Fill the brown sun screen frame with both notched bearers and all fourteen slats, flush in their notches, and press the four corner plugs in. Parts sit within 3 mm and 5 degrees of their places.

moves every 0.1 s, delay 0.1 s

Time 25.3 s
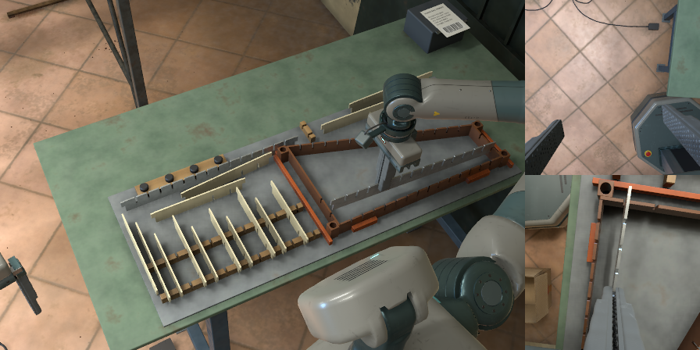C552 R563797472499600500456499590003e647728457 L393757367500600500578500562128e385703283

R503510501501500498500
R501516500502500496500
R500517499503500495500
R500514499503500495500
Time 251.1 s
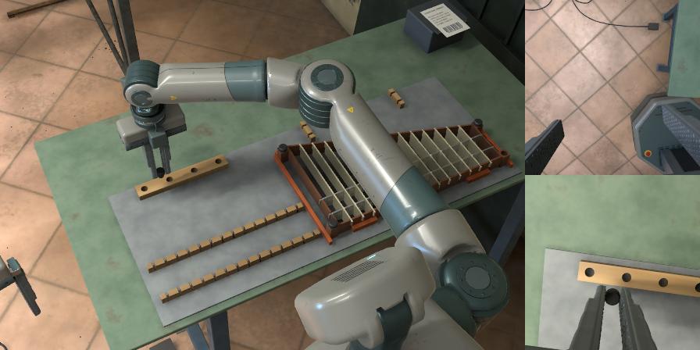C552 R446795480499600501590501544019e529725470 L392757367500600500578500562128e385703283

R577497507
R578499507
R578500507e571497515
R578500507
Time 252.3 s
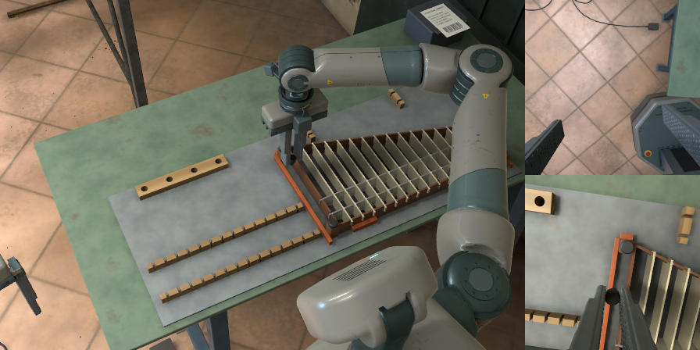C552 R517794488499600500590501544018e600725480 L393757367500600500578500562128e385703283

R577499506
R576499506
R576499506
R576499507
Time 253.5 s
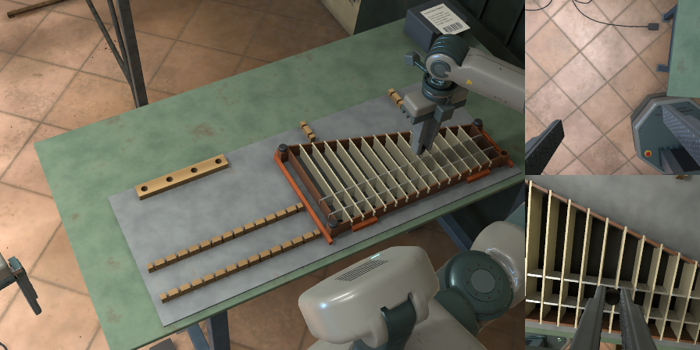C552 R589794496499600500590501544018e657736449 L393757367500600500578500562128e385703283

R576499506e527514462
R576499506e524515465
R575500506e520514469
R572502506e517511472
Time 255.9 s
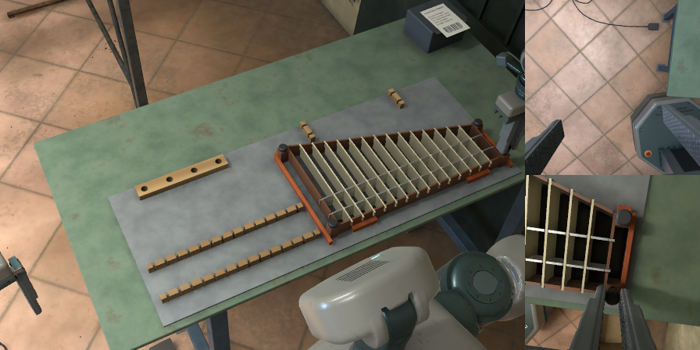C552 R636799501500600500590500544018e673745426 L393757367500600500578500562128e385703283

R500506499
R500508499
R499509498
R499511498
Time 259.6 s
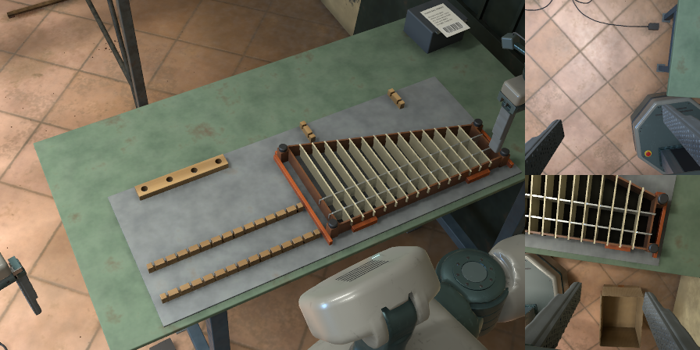C552 R625767478500600500590500544080e677731418 L393757367500600500578500562128e385702283

hold
hold
hold
hold
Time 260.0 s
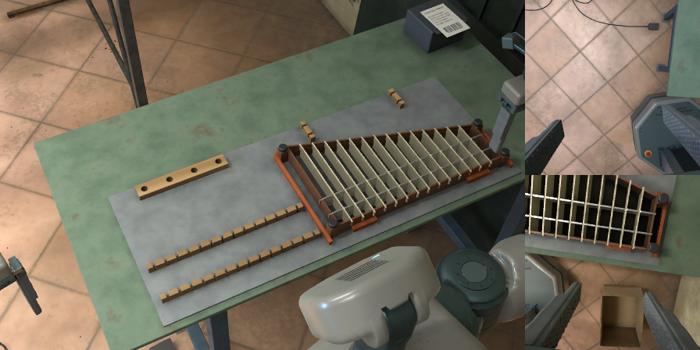C552 R625767478499600500590501544080e677731418 L393757367500600500578500562128e385702283

hold
hold
hold
hold
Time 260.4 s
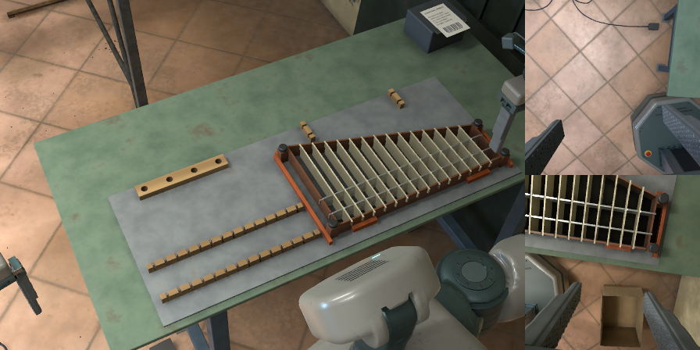C552 R625767478499600500590501544080e677731418 L393757367500600500578500562128e385702283

done
